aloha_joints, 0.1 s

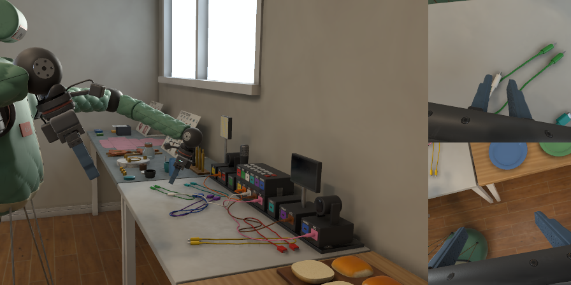R joints 102 116 -79 144 -83 83 -162, 394 -525 352, 41 8 -91, 20 -98 0, 110. L joints 87 62 -104 108 98 -95 -145, 629 392 73, -41 7 -91, 18 98 0, 26. Torso joints 633. Base. Camera 498 -1392 549, 17 97 -17, 99 -17 2
[1.517, 1.085, -1.807, 1.885, 1.707, -1.654, -2.530, 0.23, 1.787, 2.016, -1.384, 2.508, -1.451, 1.452, -2.833, 1.00, 0.633, 0.000, 0.000, 0.000]

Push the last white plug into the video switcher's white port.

[1.500, 1.080, -1.809, 1.876, 1.696, -1.644, -2.539, 0.23, 1.786, 2.016, -1.385, 2.508, -1.452, 1.451, -2.833, 1.00, 0.634, 0.000, 0.000, 0.000]
